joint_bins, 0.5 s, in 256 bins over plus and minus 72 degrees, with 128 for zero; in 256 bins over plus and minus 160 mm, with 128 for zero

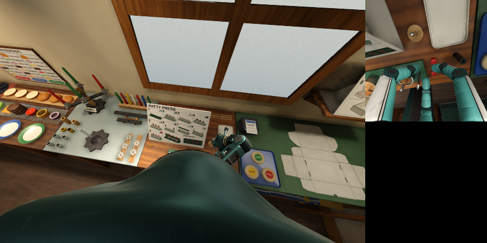R joints 41 8 100 41 -104 104, 376 -170 124, -3 1 -100, -68 -73 1, 29, tips 0 -23 152, 20 11 152, -20 12 152. Torso joints 828. Base. Camera 97 10 887, 50 9 -86, 17 -99 0

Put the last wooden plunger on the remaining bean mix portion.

112 138 101 123 160 136 50 128 128 128 128 128 128 128 128 128 128 128 128 128
